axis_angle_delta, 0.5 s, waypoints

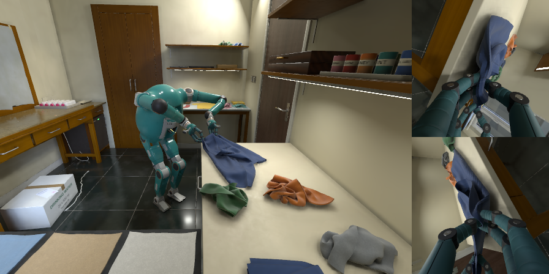R 521 -64 861, 89 2 -45, -45 -1 -89, 0, tips 0 -3 145, 12 8 145, -12 3 146. L 540 62 861, 72 -54 -43, 52 1 85, 0, tips 0 11 145, 12 -2 147, -12 -3 146. Base. Camera 1326 -989 1347, -60 72 -36, 76 64 1

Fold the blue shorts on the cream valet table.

right position: -1.4 0.4 -3.4; rotation: -0.20 -0.73 -0.66 1.9; thumb: 0.0 2.7 -1.9; index: 0.0 -1.8 -1.0; middle: 0.0 -2.3 -1.3
left position: -1.5 0.6 -3.5; rotation: 0.68 -0.47 -0.57 6.6; thumb: 0.0 -2.8 -1.7; index: 0.0 2.4 -1.4; middle: 0.0 2.1 -1.2
base: 0.0 0.0 0.0
